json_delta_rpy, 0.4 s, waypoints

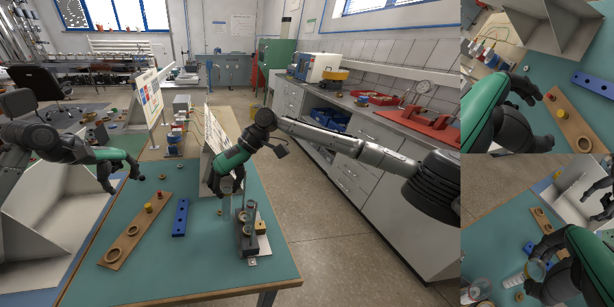R 472 -56 184, -1 4 -100, -19 98 4, 24, tips 15 26 124, 24 66 126, 6 65 125, -10 42 57, -22 41 52. L 527 232 200, 0 0 -100, -86 52 0, 52, tips 15 -14 125, 24 -81 125, 6 -80 126, -10 -40 66, -21 -39 59. Base. Head -8 29. Camera 120 -13 540, 83 -12 -54, -14 -99 1

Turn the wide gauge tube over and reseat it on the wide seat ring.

{"right": {"position": {"x": 3.8, "y": -48.8, "z": 16.8}, "rotation": {"roll": -0.2, "pitch": 0.2, "yaw": 16.0}, "grip": 0.09, "thumb": {"thumb_x": 2.1, "thumb_y": 19.1, "thumb_z": -5.8}, "index": {"index_x": -1.9, "index_y": -12.0, "index_z": -3.4}, "middle": {"middle_x": -0.5, "middle_y": -8.9, "middle_z": -3.8}, "ring": {"ring_x": -0.1, "ring_y": 0.1, "ring_z": -0.2}, "little": {"little_x": 0.2, "little_y": 0.3, "little_z": -0.8}}, "left": {"position": {"x": -0.1, "y": -0.1, "z": 0.4}, "thumb": {"thumb_x": 0.0, "thumb_y": -0.1, "thumb_z": 0.0}, "middle": {"middle_x": 0.1, "middle_y": -0.7, "middle_z": -0.1}, "ring": {"ring_x": -0.1, "ring_y": -0.1, "ring_z": -0.4}, "little": {"little_x": -0.5, "little_y": -0.5, "little_z": -0.6}}}
